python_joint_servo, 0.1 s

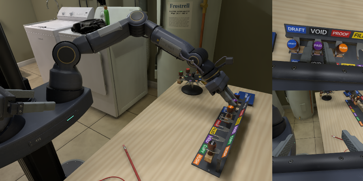R joints 11 -2 0 137 53 59 48, 294 -78 267, 12 88 -45, 99 -11 5, 110. L joints 48 60 45 67 115 -23 3, 706 437 88, 72 -3 -70, -5 -100 0, 23. Torso joints 522. Camera 745 -271 512, -50 71 -49, 83 55 -6
right.servo_j([0.186, -0.034, 0.005, 2.398, 0.934, 1.027, 0.832])
right.gripper.move(0.110)
left.servo_j([0.839, 1.041, 0.785, 1.167, 2.003, -0.401, 0.060])
left.gripper.move(0.023)
torso.move(0.522)

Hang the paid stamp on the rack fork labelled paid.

left.servo_j([0.839, 1.037, 0.786, 1.170, 2.004, -0.403, 0.063])
left.gripper.move(0.000)
